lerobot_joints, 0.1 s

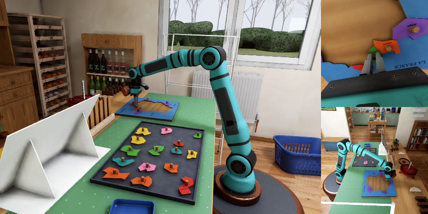R joints 23 18 92 0 69 -21, 763 -300 32, 0 0 -100, 3 100 0, 10. Camera 349 1089 527, 16 -93 -33, -98 -18 4
{"j1.pos": 23.2, "j2.pos": 18.5, "j3.pos": 92.1, "j4.pos": 0.1, "j5.pos": 69.4, "j6.pos": -21.2, "grip.pos": 9}

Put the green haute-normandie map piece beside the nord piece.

{"j1.pos": 23.2, "j2.pos": 18.5, "j3.pos": 92.1, "j4.pos": 0.1, "j5.pos": 69.4, "j6.pos": -21.2, "grip.pos": 22}
